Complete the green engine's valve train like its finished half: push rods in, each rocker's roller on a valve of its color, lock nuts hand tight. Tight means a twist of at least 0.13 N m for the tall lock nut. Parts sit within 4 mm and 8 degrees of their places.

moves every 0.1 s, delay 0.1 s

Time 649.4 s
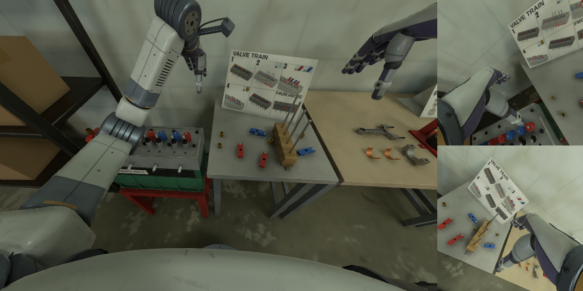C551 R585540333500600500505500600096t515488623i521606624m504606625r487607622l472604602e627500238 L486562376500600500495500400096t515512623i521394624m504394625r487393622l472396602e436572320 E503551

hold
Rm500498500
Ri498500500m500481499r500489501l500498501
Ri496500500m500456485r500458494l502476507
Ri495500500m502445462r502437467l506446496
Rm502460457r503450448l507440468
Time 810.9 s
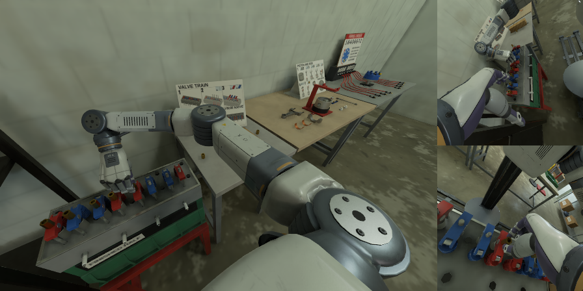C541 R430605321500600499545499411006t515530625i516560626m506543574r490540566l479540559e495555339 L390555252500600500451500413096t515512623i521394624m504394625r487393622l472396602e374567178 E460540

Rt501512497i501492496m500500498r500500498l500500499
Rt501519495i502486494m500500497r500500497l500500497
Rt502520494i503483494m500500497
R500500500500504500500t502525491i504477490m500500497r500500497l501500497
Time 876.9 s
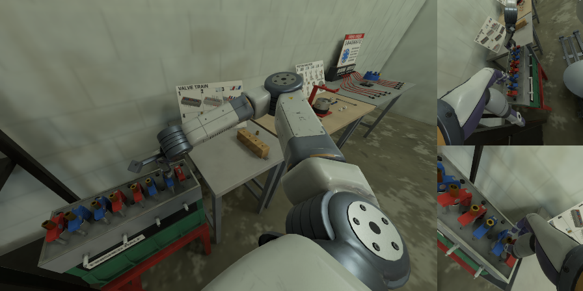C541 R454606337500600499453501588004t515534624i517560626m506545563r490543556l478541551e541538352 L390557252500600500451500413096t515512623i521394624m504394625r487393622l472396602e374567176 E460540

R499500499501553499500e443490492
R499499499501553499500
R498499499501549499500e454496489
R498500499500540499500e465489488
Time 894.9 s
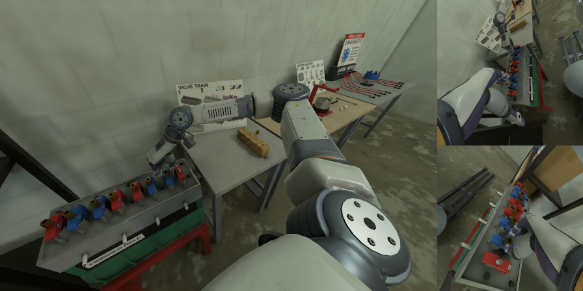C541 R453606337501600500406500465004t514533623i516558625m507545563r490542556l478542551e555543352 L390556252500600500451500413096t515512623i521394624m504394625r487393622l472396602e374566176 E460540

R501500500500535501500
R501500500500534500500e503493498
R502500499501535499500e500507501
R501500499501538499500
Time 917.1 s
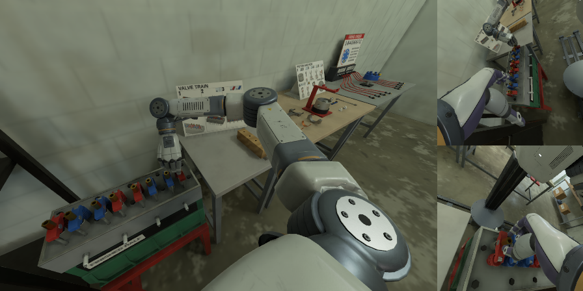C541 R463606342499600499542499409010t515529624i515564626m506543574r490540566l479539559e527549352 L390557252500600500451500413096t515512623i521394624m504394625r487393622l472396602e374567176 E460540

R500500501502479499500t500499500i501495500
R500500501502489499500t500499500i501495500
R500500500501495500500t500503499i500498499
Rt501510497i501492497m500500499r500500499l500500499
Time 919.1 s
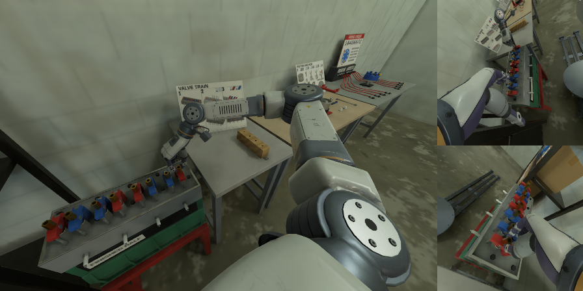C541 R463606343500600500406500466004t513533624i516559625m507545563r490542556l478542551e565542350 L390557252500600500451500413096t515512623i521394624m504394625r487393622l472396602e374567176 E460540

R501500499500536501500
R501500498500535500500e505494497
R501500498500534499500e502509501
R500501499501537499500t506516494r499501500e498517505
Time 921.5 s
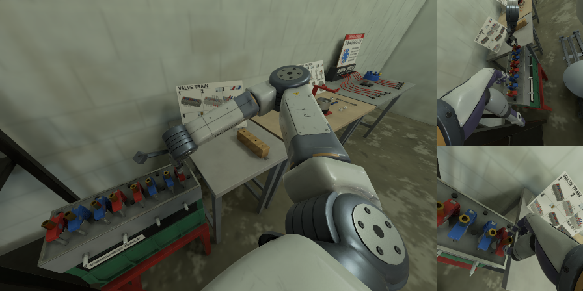C541 R464606342501600499433501574011t514528624i516566626m507544569r490541561l478540555e557536351 L390556252500600500451500413096t515512623i521394624m504394625r487393622l472396602e374567176 E460540

R500499501500455501500m500500505r501498503l500500503e533502493
R501500501500459501500r500499503l500500502
R500500501500462501500e513496495
R500500501500464501500m499500501
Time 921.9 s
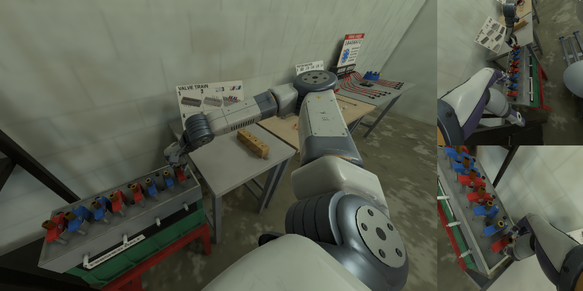C541 R464606342501600500402501521011t515528624i516566626m507544573r490539564l478539559e567536348 L390556252500600500451500413096t515512623i521394624m504394625r487393622l472396602e374567176 E460540

R499499501500466501500r500501501l501500501e503516502
R499500501500465500500m500500501r500501501e500531506
R500501501500463500500e495535507
R500500500500460500500
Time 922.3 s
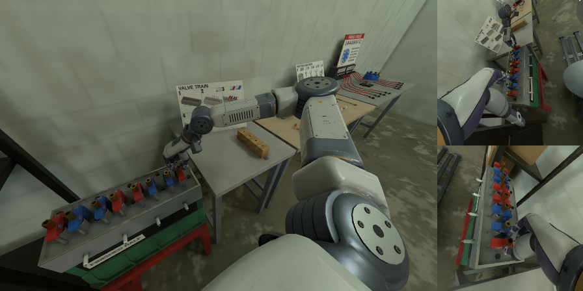C541 R463606343500600500405500470011t515528624i516566626m506543574r490540566l479540560e566546350 L390556252500600500451500413096t515512623i521394624m504394625r487393622l472396602e374567176 E460540

R500500499500455500500
R499500499500450500500
R499501500500448500500
R499501500500449500500
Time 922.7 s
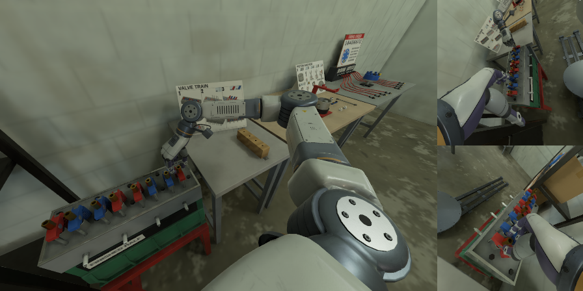C541 R464606343500600500446500416011t515528624i516566626m507543574r490540566l479540560e553552353 L390556252500600500451500413096t515512623i521394624m504394625r487393622l472396602e374567177 E460540

R500500500500449500500e454501503
R500500500500449499500
R500500500501449499500e452494498
R500501500501452499500t500504501i500494500
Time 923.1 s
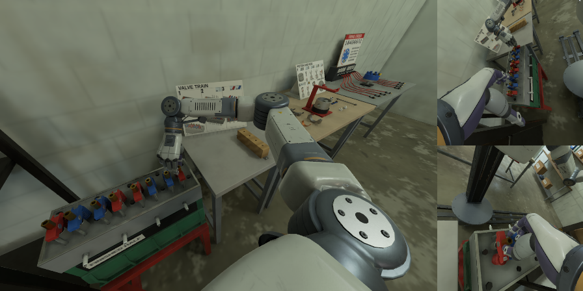C541 R463606342499600499518499402012t515528624i516566626m507543574r490540566l479540560e534552354 L390556252500600500451500413096t515512623i521394624m504394625r487393622l472396602e374567176 E460540

R500500500501461499500t500499500e469492495
R500501500501472499500i500493499 Le500500500
R500499501502484499500i500493500
R500500501501492500500i500496500
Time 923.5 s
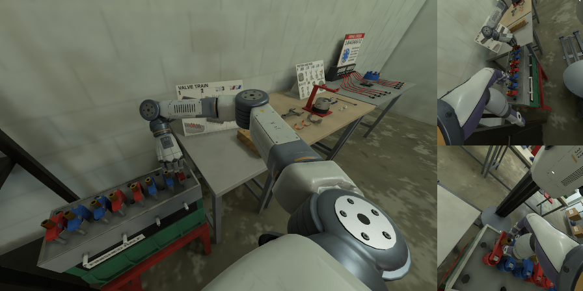C541 R463606342500600499556499417009t515528624i516560626m507544574r490540566l479540560e525549352 L390556252500600500451500413096t515512623i521394624m504394625r487393622l472396602e374567176 E460540

Rt501505499i501495498m500500499
Rt501511498i502490496m500500497r500500498l500500498
Rt502516496i503485493r500500497
R500500501t501514496i503483493m500500497r500500497l501500497
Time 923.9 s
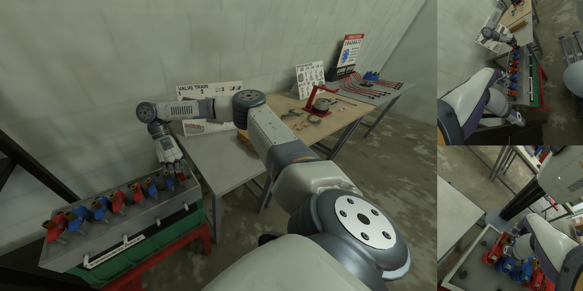C541 R463606342499600499560500420005t515531624i516559626m507544572r490540565l479540559e524550352 L390557252500600500451500413096t515512623i521394624m504394625r487393622l472396602e374567176 E460540

R500500501501504499500t501514496i503482493m500500497r500500497
R500500501501514500500m500500497r500500497l501500498
R500500501500527500500m500500497r500500497l500500498
R500500501500540500500t502514496m500500497r500500497l500500498
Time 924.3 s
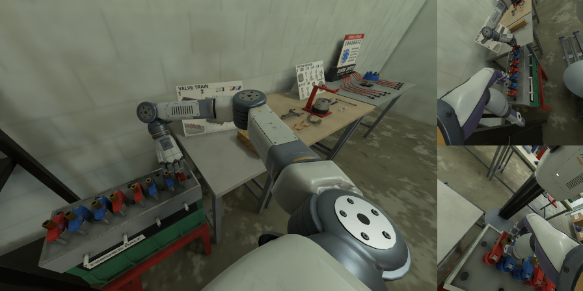C541 R463606342500600500542500409004t514532624i516558625m507544568r490540561l479540555e528551353 L390557252500600500451500413096t515512623i521394624m504394625r487393622l472396602e374567176 E460540

R500500501500549500500e541502504
R500500501500552501500m500500497r500501497l500501498
R501500501500552501500e548498500
R501500501499552500500t504515496m500500497l500501498
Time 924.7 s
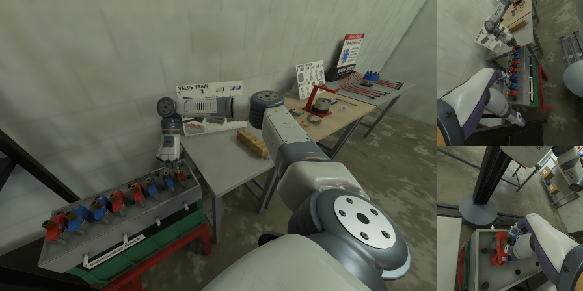C541 R463606342500600501472501404004t513532624i516558625m507544565r490541557l479541553e545551354 L390557252500600500451500413096t515512623i521394624m504394625r487393622l472396602e374567176 E460540

R501500501499553500500
R501500501500553501500t505515496i502483494m500501498r499501499l500501498e545492492
R502500500500551501500
R501500499500545501500e529482491
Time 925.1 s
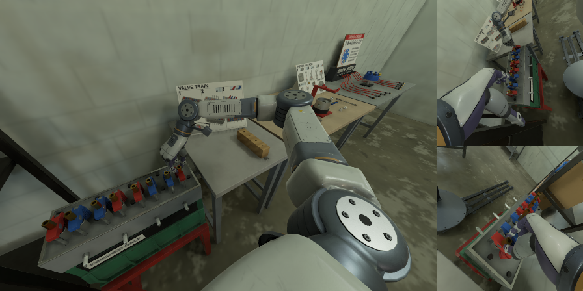C541 R463606343501600500414501450004t514532624i516559626m507545563r490542556l478542551e563548351 L390556252500600500451500413096t515512623i521394624m504394625r487393622l472396602e374567176 E460540

R501500499500540501500i503482493r500502499
R501500499500539501500
R501500499499538500500
R501501498499536500500e501498500
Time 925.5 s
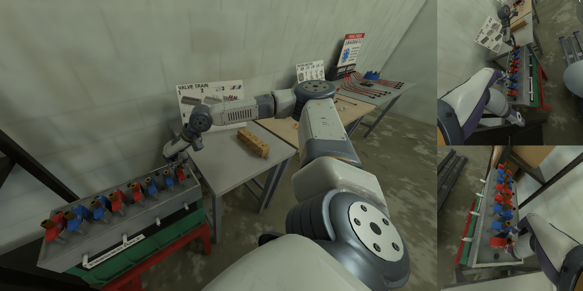C541 R463605343500600500400500504004t514532624i516559626m507545562r490543555l478542550e568541349 L390556252500600500451500413096t515512623i521394624m504394625r487393622l472396602e374567177 E460540

R501501498500538500500e496512503
R501500498500543500500e489517506
R501500498500546500500t506514495i503483493
R500500498501549500500
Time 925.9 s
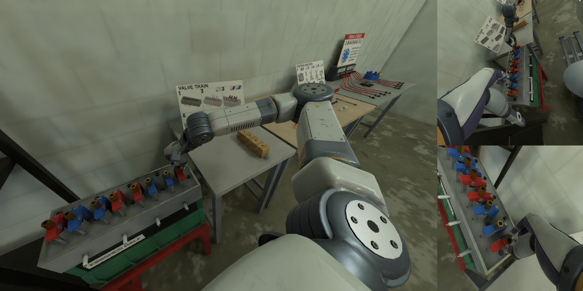C541 R464606343500600499420501560004t514532624i516559626m507545562r490543555l478542550e563546351 L390556252500600500451500413096t515512623i521394624m504394625r487393622l472396602e374567176 E460540

R500500497501552500500
R499500497500553500500e445492506
R499500497500552500500e443489502
R499500497501552499500e444489499
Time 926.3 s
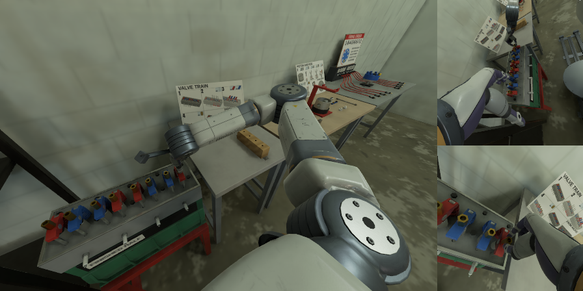C541 R464606343499600499474501597004t515532624i516559625m507545562r490543555l478542550e543543353 L390556252500600500451500413096t515512623i521394624m504394625r487393622l472396602e374567176 E460540

R498500497500547499500e451484495
R498500498500538499500e462476492
R498499498501526500500t502508498i502490497e474478492
R498499499501512500500t500501500i500499500e486485494
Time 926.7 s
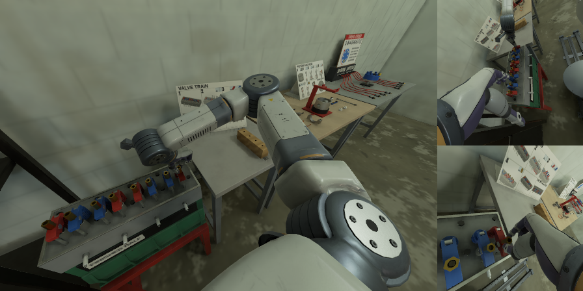C541 R464606343500600500538500593004t515533623i516560626m507545562r490543555l478542550e527536351 L390556252500600500451500413096t515512623i521394624m504394625r487393622l472396602e374567176 E460540

R498500499500498500500t500498500i500501500e497486496
R499500499499485500500t501496500i500503499e508487498
R500500500500471500500t501496500i500502499
R500500500500459500500t500499500
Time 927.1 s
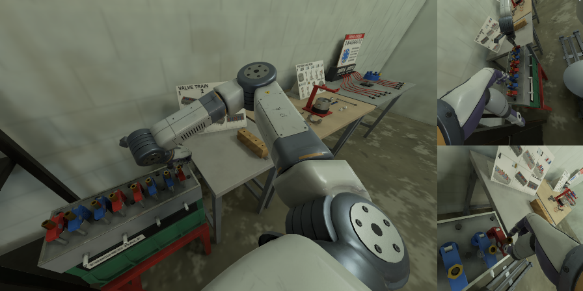C541 R464606343500600500519500598010t516529624i516563625m507545562r490543555l478542550e531531350 L390556252500600500451500413096t515512623i521394624m504394625r487393622l472396602e374567177 E460540

R500500500500452500500
R501500500500449500500
R501500500500448501500
R500499499500448501500i500501500m500500501e554509496
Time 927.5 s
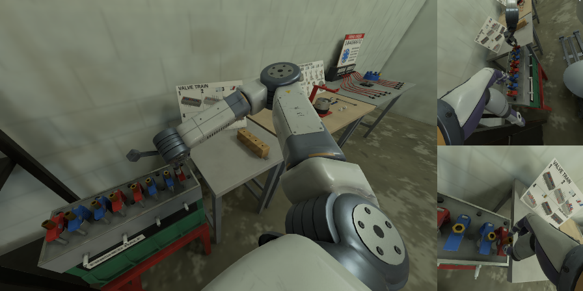C541 R464606343501600500457501590010t515530624i515564625m507545562r490543555l478542550e551534351 L390556252500600500451500413096t515512623i521394624m504394625r487393622l472396602e374567176 E460540

R500499500500450501500t500499500i500502500m500500502r500499502l500499501
R500500500500455501500m500499507r500498506l501498505
R500500501499459501500t500499501m500499505r500496506l500498504e524502494
R500500500499462500500t500499501m499499507r500499506l501499506
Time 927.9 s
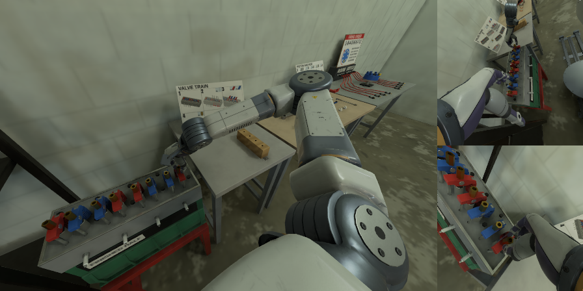C541 R464606342501600500406501535011t515529624i515566625m507544568r490541560l478540554e565537349 L390556252500600500451500413096t515512623i521394624m504394625r487393622l472396602e374567176 E460540

R499499501499464501500m499500505r500500504
R499499501500465501500m500500505r500501503l501500504e504515502
R500500501500465501500r500500502l500500502
R501501500499464500500
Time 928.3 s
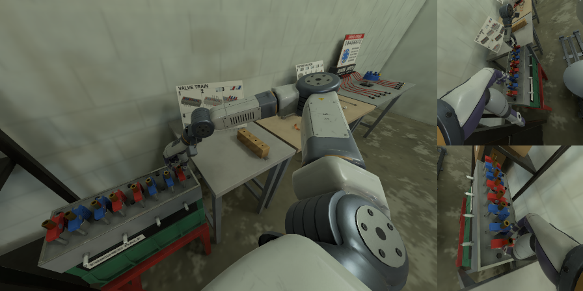C541 R464606343500600500400500490012t515528625i515566625m506543573r490541565l479539559e567541349 L390557252500600500451500413096t515512623i521394624m504394625r487393622l472396602e374567176 E460540

R500500500500462500500
R499500500500456500500r500500501
R499500500500451500500
R499500500500448500500e458508508
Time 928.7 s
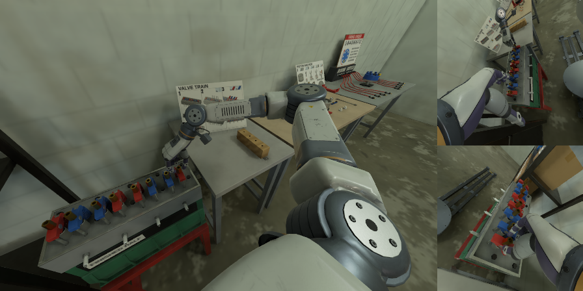C541 R464606343500600500424500436012t515528625i515566625m507543574r490540566l479539559e558548352 L390557252500600500451500413096t515512623i521394624m504394625r487393622l472396602e374567176 E460540

R500501500500448500500
R500500500500448500500e453501503
R500500499500448500500
R500500500501448499500
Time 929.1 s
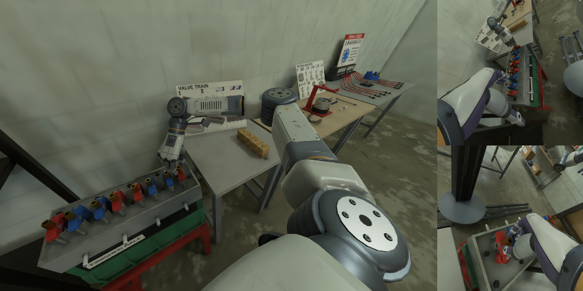C541 R464605342499600499498499400012t515528625i515566625m507543574r490540566l479539559e539548354 L390556252500600500451500413096t515512623i521394624m504394625r487393622l472396602e374567177 E460540

R500501500501449499500t500505500i500496500e456499496
R499501500501458499500t500501500
R500500500501468499500i500496500
R501500500501480499500i500495500
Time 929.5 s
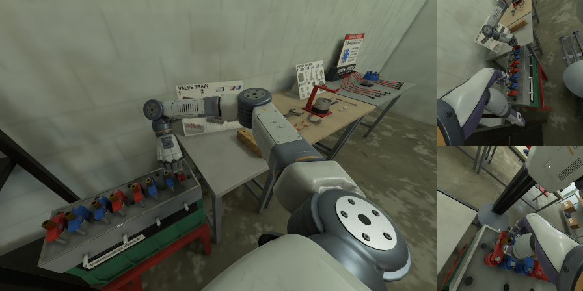C541 R463606342499600499552499415008t515530625i516563625m507543574r490540566l479539559e525549352 L390557252500600500451500413096t515512623i521394624m504394625r487393622l472396602e374567176 E460540

R500500501501490499500e491496498
Ri501495500
R500500501501499500500t500503499i500498499
Rt500508498i501492497m500500499r500500499l500500499
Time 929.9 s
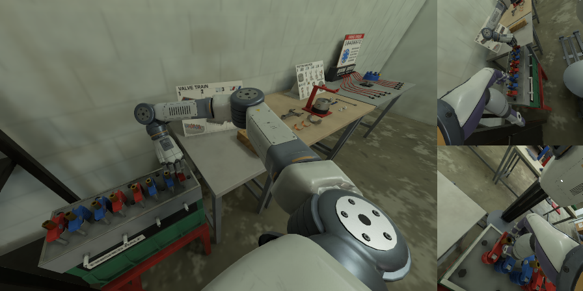C541 R463606342500600499564500423008t515529625i516560626m507543574r490540566l479539559e523548352 L390557252500600500451500413096t515512623i521394624m504394625r487393622l472396602e374567176 E460540

R500500501t501514496i502487495m500500497r500500497l500500497
R500500500500502500500t501517495i503483494l501500497
R500500500500511500500t502515495m500500497r500500497
R500500500500523500500m500500497r500500497l501501498
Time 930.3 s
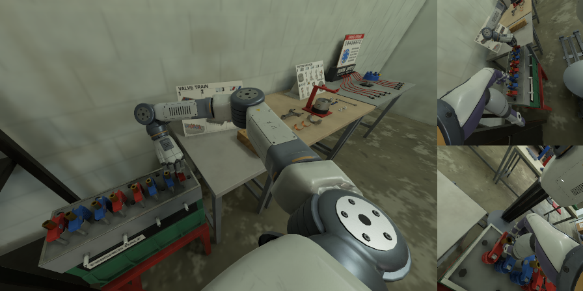C541 R464607342500600500559500419004t515532624i516559625m507544571r490540563l479539556e524549352 L390557252500600500451500413096t515512623i521394624m504394625r487393622l472396602e374567176 E460540

R500500501500537500500t502515495m500500497l500500498e526500504
R500500501500547500500m500500497r500500497l500500498
R500500501500551500500m500500497l500500498
R500500501500553501500m500500497r500501497l500501498e547500502
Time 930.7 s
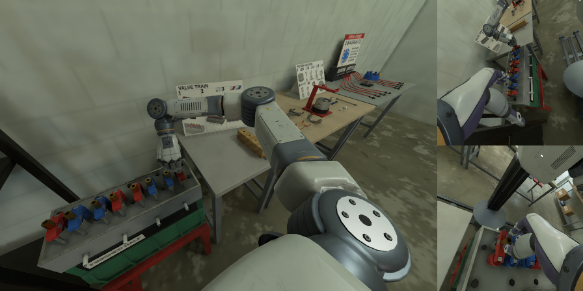C541 R463606342501600500501500400004t514532624i516559625m507544567r490540560l479540554e537549354 L390556252500600500451500413096t515512623i521394624m504394625r487393622l472396602e374567177 E460540

R501500500500553501500
R501500500500553501500m500500497r500501498l500501498e548494496
R501500500500553501500
R501500500500552501500t505515496m500501498r499501498l500501499e541488491
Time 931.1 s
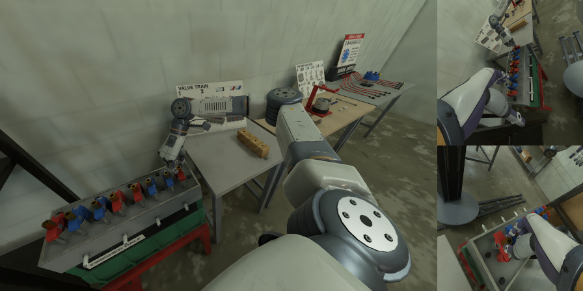C541 R463607343501600500431501428004t513532624i516559625m507544564r490541557l478541552e557547352 L390557252500600500451500413096t515512623i521394624m504394625r487393622l472396602e374567176 E460540

R501500500500547501500e530484491
R501500500500541501500e520481492
R501500499500538501500
R501500498500536500500
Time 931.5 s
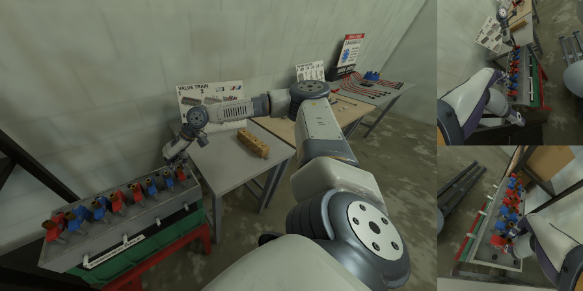C541 R463607343500600500403500476004t514532624i516559625m507545563r490542556l478542551e567540349 L390557252500600500451500413096t515512623i521394624m504394625r487393622l472396602e374567176 E460540

R501500498500534500500e504498498
R501500498500534500500e502510501
R501500498500537500500
R501500498501540500500
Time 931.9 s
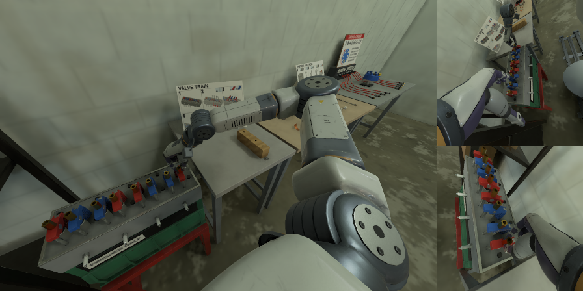C541 R464606343500600499404500527004t514533624i516559626m507545563r490542556l478542551e567541349 L390557252500600500451500413096t515512623i521394624m504394625r487393622l472396602e374567176 E460540

R500500498501543499500
R500500498500548499500e461492507
R500500498500551500500
R500500498501552499500
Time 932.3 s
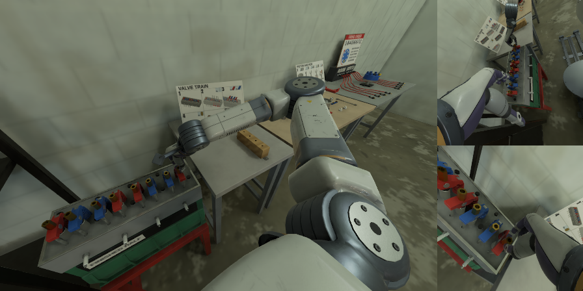C541 R464606343500600499441501581004t514533624i516559626m507545563r490542556l478542551e553539352 L390556252500600500451500413096t515512623i521394624m504394625r487393622l472396602e374567176 E460540

R499500498501552499500t505515495r500501500e442495502
R499500498501553499500
R499500498500547499500e452494495
R499500498500537499500e462487492
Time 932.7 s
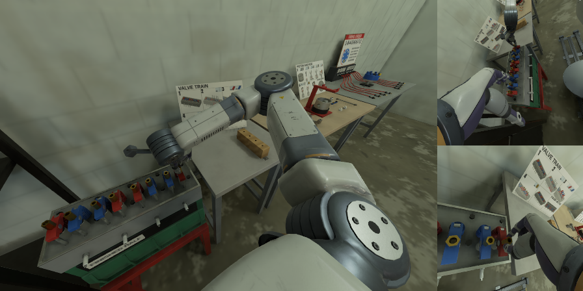C541 R464606343499600500513501599004t515533624i516559626m507545563r490543556l478542551e532537352 L390556252500600500451500413096t515512623i521394624m504394625r487393622l472396602e374567176 E460540

R499500498500524499500t503507498i501491497e474485492
Rt500499500i500499500
R499500499500496499500t500497500i500502500
R499500500500483499500t500495500i500503500
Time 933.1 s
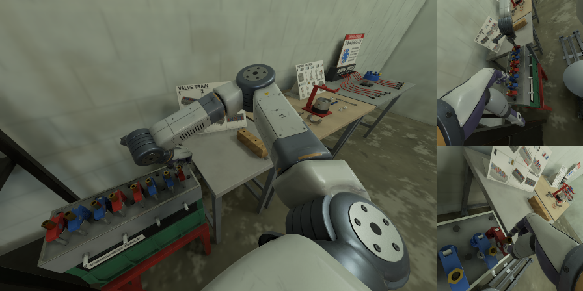C541 R464606343500600500538500593007t515532624i515562626m507545563r490543556l478542551e527533350 L390556252500600500451500413096t515512623i521394624m504394625r487393622l472396602e374567176 E460540

R499500500500470500500i500503499
R500500500500458500500t500498500e535497503
R501500500500451500500
R501499499500448500500i500501500m500500501e553503501
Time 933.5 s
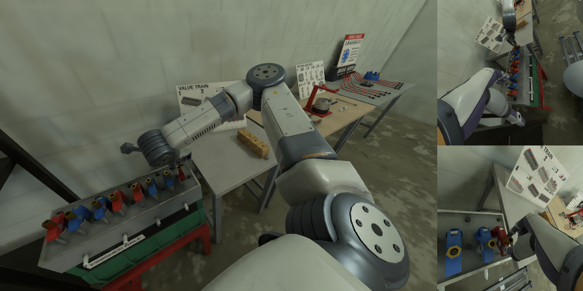C541 R463606343500600499483501598011t515528624i516565625m507545563r490543556l478542551e540533351 L390556252500600500451500413096t515512623i521394624m504394625r487393622l472396602e374567176 E460540

R501500500500448501500m500499505r500498503l501498502
R500500500500448501500m500498507r500497504l500499503e552507495
R501500500500451501500m500499506r500498506l501498506
R500499500500455501500m499501504r500500504e533502493
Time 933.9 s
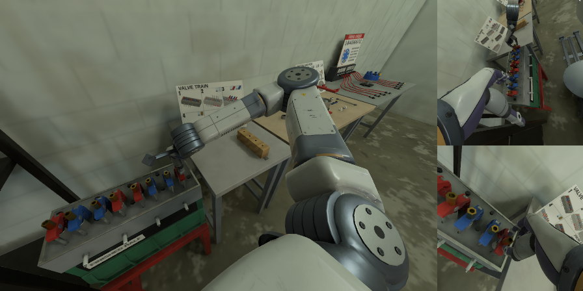C541 R463606342501600500426501567011t515528624i516566625m507543569r490540560l478540554e561535350 L390556252500600500451500413096t515512623i521394624m504394625r487393622l472396602e374567176 E460540

R500500501500459501500m499501503r500500503l500500503e521497494
R500500501500462501500r500500502l500500502
R500500501500465501500m500500502r500500502l500500502
R499499501500467501500m500500502r500500502e504515502
